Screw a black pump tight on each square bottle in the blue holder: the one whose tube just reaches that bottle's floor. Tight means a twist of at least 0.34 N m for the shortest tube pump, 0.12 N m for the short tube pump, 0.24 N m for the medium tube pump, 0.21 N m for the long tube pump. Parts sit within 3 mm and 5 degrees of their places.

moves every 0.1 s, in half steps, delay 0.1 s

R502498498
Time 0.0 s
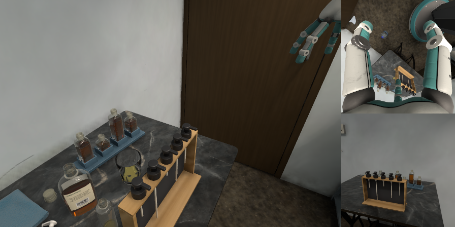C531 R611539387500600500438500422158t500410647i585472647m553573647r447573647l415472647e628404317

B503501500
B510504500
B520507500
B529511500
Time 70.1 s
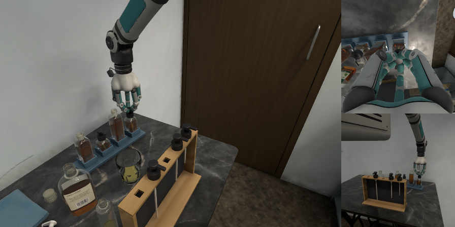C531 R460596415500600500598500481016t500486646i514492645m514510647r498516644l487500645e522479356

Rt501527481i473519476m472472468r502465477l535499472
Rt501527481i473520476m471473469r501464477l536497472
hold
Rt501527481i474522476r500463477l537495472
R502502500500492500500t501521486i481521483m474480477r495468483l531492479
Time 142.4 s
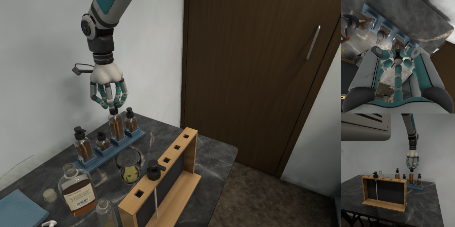C531 R449584401500600500584500555030t500477646i521492646m513518647r486519647l478493646e518467348

hold
R502502500
R502510500
R504516500
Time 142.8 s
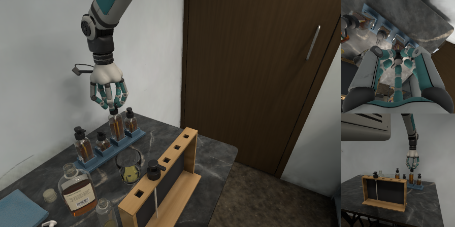C531 R449585401500600500584500555031t500477646i522492647m514519647r486519646l478492646e518468348

R504522500
R504526500
R502524500
R502518500
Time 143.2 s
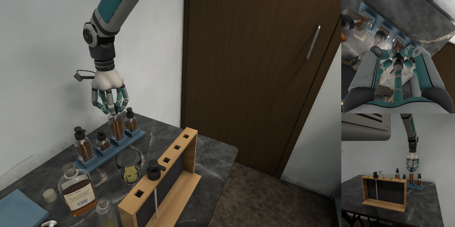C531 R449590401500600500584500555031t500477646i522492647m514519647r486519646l478492646e517471349

R502510500
hold
hold
hold
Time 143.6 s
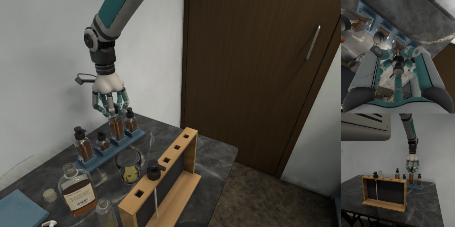C531 R449592401500600500584500555031t500477646i522492647m514519647r486519646l478492646e517473349

R504504500
R504510498
R504514498
R504512498
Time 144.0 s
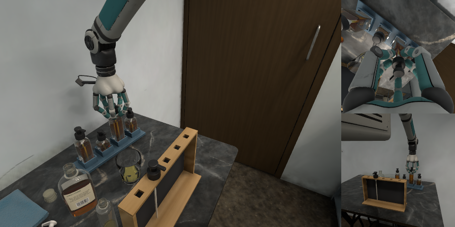C531 R449594401500600500584500555031t500477646i522492647m514519647r487519646l478492646e517475349

R506516498
R506522498r499500501l499501501
R506526498i500501500
R508532496r500499501
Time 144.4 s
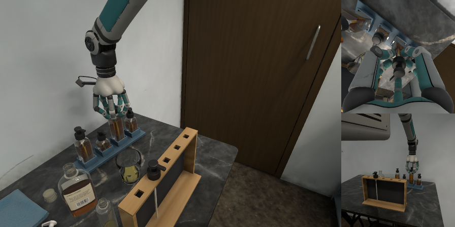C531 R449594401499600500584500555032t500477646i523492647m514520647r486520646l478492645e517475349

R506536496
R506540496
R508542496l499500503
R508542498
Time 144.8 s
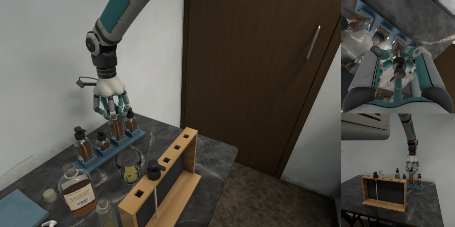C531 R449595401499600500584501555033t500477646i523493647m515521647r486520647l478493644e517476349

Rm498497500l498500505
R506542498m498497499
R506542498500500498500i498500500r501498499l497500506
Rm497496499l497499506
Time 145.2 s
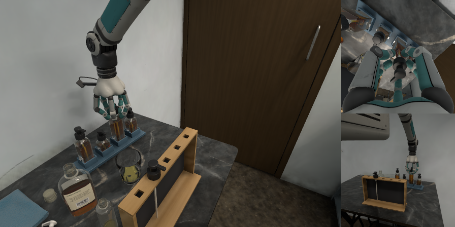C531 R449595401499600499584501555034t500477646i524493647m515521647r486520647l479493644e517477349

Ri498499500
Rm497495499l496499506
R506536500i497499499m496495498l496498506
R504526500m496494498l495498506
R504518502r501498499
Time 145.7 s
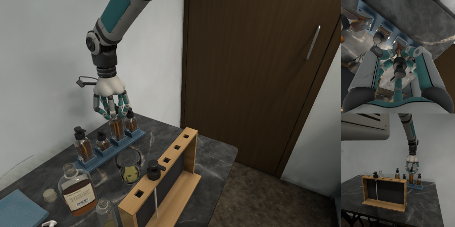C531 R449594401499600499584501555033t500477646i524493647m515521648r486519647l479493646e517477349

R502510502t500498500i498499499m497495497r500499499l493497505
R500498500t500497500i500499500m498497498r500501499l494498503
R500488500i501500500l496498501
R500484500i502500500m500498498r501501499l497498499
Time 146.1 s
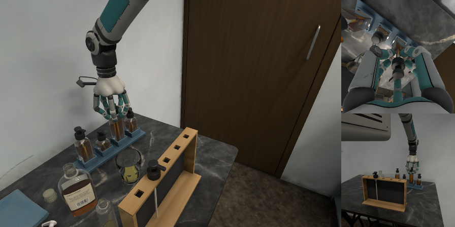C531 R449594401500600499584500555033t500475647i522491646m513520647r484519647l473492651e517476349

R502480498i502500500m501499499l501499497
R504478498m502502500r500501500l503501496
R502472500m502502501r500501501l504501497
R504464500m501502501
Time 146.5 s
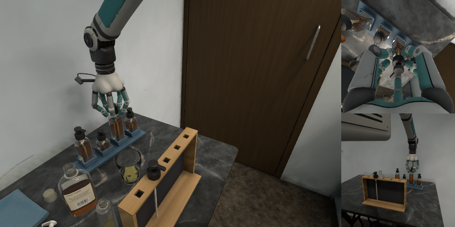C531 R449590401500600500584500555034t500474647i524491646m514519646r485520646l473491648e517471349

R504456500i501501500
R504456500
R504456500
R502440500
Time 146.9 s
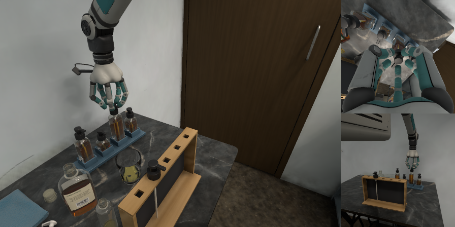C531 R449583401500600500584500555036t500474647i525492646m515521646r485521647l475492647e518466348

R502418500
R502406500
R504408500
R504430500
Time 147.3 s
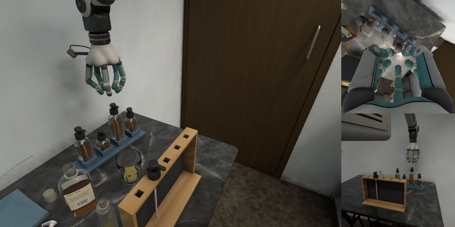C531 R449564401500600500584500555036t500474647i525492646m515521646r485521647l475492647e521452346

R504456502
R502480502
hold
hold
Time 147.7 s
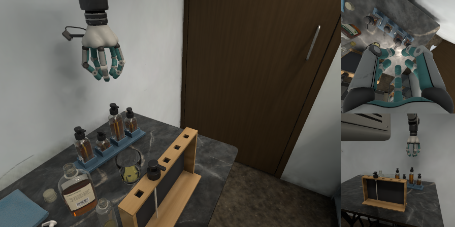C531 R449556401500600500584500555036t500474647i525492646m515521646r485521647l475492647e522449345

R504498498
hold
hold
hold
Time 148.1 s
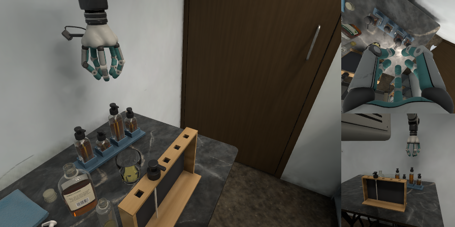C531 R449556401500600500584500555036t500474646i525492646m515521646r485521647l475492647e522449345

hold
hold
hold
hold
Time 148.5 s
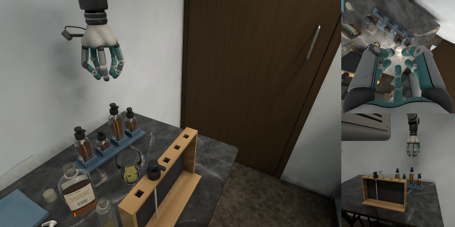C531 R449556401500600500584500555036t500474647i525492646m515521646r485521647l475492647e522449345

hold
hold
